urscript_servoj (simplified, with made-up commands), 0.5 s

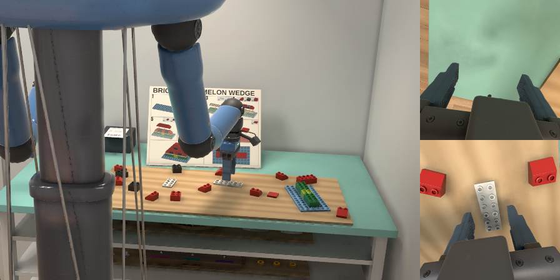R joints 22 20 79 0 -99 -95, 524 -396 49, 0 0 -100, 95 -30 0, 53. L joints -3 14 99 0 -113 3, 508 194 112, 0 0 -100, 0 -100 0, 94. Torso joints 725. Base. Camera -1308 -228 767, 95 -5 -31, -4 -100 4
right: servoj([0.3890, 0.3501, 1.3745, 0.0053, -1.7232, -1.6563])
right: rq_move(110)
left: servoj([-0.0509, 0.2391, 1.7344, -0.0003, -1.9738, 0.0504])
left: rq_move(0)
set_torso([0.725])
set_base([0.000, 0.000, 0.0000])

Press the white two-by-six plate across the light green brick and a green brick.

right: servoj([0.3863, 0.3527, 1.2912, -0.0025, -1.6467, -1.6547])
set_base([0.000, 0.000, 0.0001])
